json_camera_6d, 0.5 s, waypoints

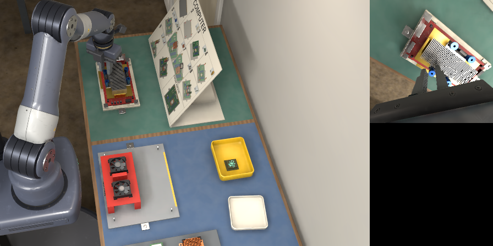R -276 -189 1855, -6 60 80, 90 38 -21, 20. Base. Camera 2269, 6 -59 -80
{"arm": {"position": [-0.276, -0.189, 1.855], "rotation": [0.430, -0.709, 0.559, 0.901, 0.377, -0.214], "gripper": 0.020}, "base": [0.000, 0.000, 0.000]}

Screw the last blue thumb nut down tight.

{"arm": {"position": [-0.280, -0.189, 1.855], "rotation": [-0.566, -0.679, 0.467, 0.822, -0.426, 0.378], "gripper": 0.020}, "base": [0.000, 0.000, 0.000]}
